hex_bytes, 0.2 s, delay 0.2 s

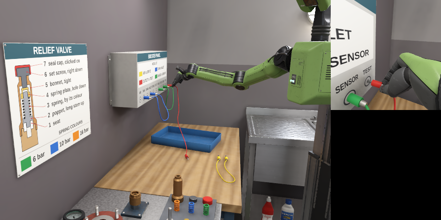R 54 249 1868, -54 76 36, 12 -36 93, 0, tips 16 37 124, 16 54 126, 6 45 64, -10 43 56. Base. Camera 599, 0 22 98, 100 -1 0

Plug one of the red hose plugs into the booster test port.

7F38067C47E47F4767FFF8038227F18077E47EF800800800800800800800800800
